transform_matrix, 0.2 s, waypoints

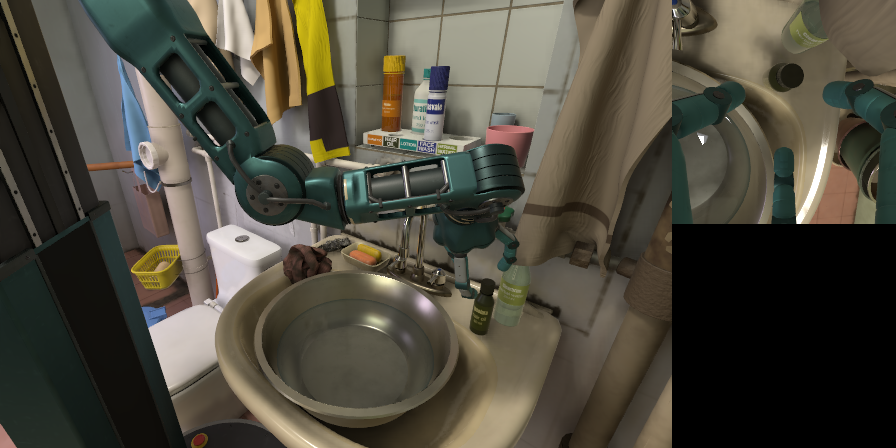R 585 38 249, 41 20 -89, 43 -90 0, 68, tips 0 -42 153, 37 21 153, -37 21 152. Base. Camera 331 -455 577, 1 91 -42, 100 -2 -1
matrix: 0.804 0.434 0.407 0.585 0.386 -0.901 0.198 0.038 0.453 -0.002 -0.892 0.249; gripper: 0.068; thumb: 0.000 -0.042 0.153; index: 0.037 0.021 0.153; middle: -0.037 0.021 0.152
base: 0.000 0.000 0.000

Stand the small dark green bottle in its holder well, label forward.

matrix: 0.804 0.433 0.408 0.585 0.385 -0.901 0.198 0.038 0.453 -0.002 -0.891 0.246; gripper: 0.064; thumb: 0.000 -0.039 0.153; index: 0.034 0.019 0.153; middle: -0.035 0.020 0.152
